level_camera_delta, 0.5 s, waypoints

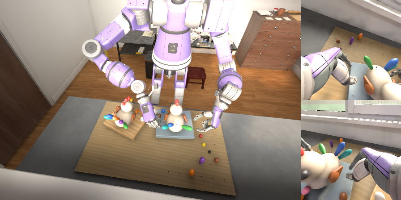R 48 665 472, 51 86 -3, -5 0 -100, 4, tips 15 33 124, 15 61 125, 7 44 74, -10 41 66. L 241 650 456, -73 67 16, -20 -43 88, 24, tips 15 -19 124, 15 -74 125, 7 -44 74, -10 -41 66. Base. Camera 728, 0 72 70, 100 0 0

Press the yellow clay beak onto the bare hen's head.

R500501500500500500499t499499500i500500500m500500500r500500500 L515504463471544462499t500500500i500500500m500500500r500500500 B500500500
